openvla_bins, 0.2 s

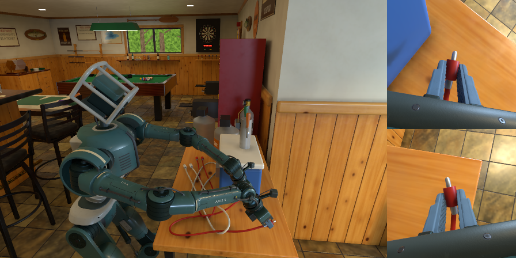R 294 369 933, 54 71 45, 30 34 -89, 17. L 273 316 1129, 51 73 46, 31 34 -89, 17. Base. Camera 1605, -1 -93 -36

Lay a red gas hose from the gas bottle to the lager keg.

128 116 124 128 128 128 1 128 116 124 128 128 129 0 128 128 128
